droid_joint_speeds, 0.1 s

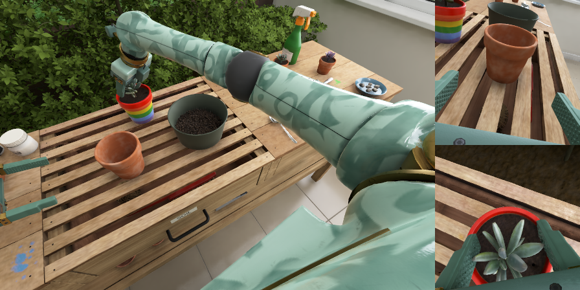R joints 85 12 -62 45 85 -78 20, 744 -116 123, 44 25 -86, 50 -87 0, 67. L joints 53 42 -45 75 152 -83 119, 544 157 101, 0 -96 -29, -100 0 -1, 110. Torso joints 271. Camera 153 -42 499, 50 -35 -79, -58 -82 0

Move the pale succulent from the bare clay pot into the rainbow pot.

[0.05, 0.03, 0.03, 0.08, 0.06, -0.13, 0.09, 0.05, -0.02, 0.02, 0.01, 0.04, 0.00, 0.02, 0.00, 0.00, 0.001]
